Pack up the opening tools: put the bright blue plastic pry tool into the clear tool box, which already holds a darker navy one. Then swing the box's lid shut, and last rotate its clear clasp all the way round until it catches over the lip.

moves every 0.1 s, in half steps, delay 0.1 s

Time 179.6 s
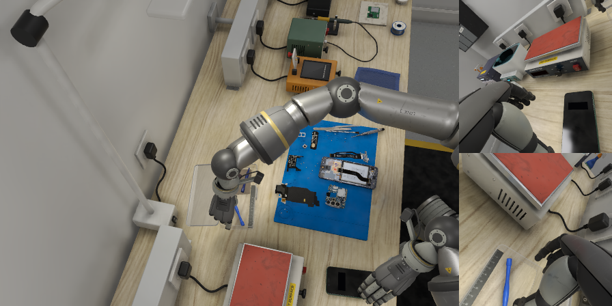C559 R479755354497594533477532408037t513505604i513572605m505537562r491534555l482533550e550688395 L565739305500600500586500551081t513510603i518411604m503411605r489410602l476412586e610717244

R476498488524464531500t500511500i500489500
R474500489524462533500t500510500i500489500
R474502489524462533500t500509500i500489500
R473502492524464533500t500508500i500489500
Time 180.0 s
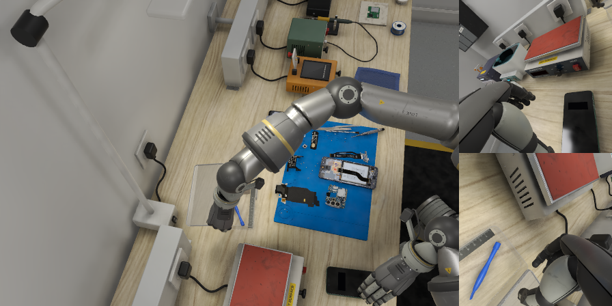C559 R472755352464583544494545411018t513517604i513559605m505537562r491534555l482533550e550686393 L565739305500600500586500551081t513510603i518411604m503411605r489410602l476412586e610717244

R472502490524464533500t500509500i500495500
R474502489524464533500t500503500i500497500
R473506492524464531500t501503499i501495499m500500499r500500499l500500499
R470518495519470527500t500499500i500499500m500499500r501500500l501500500
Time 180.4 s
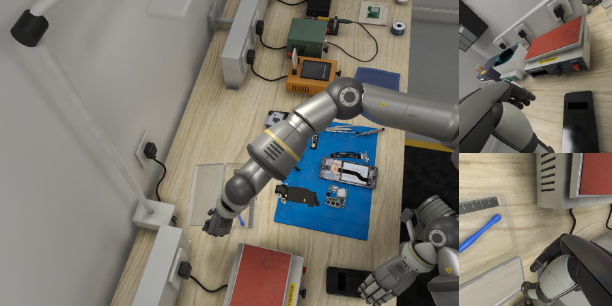C559 R465755350434562543504560420008t513524604i513552605m505537562r491534555l482533550e550684391 L565739305500600500586500551081t513510603i518411604m503411605r489410602l476412586e610717244

R471534497515478520500t500503500i500499500r501500500l501500500
R476538499509488511500t500502500i500499500r500500501
R483530500t500507498i501493498m500500498r499500498l500500498
R492516501t500501500i500501500m500501500r499500500l499500500
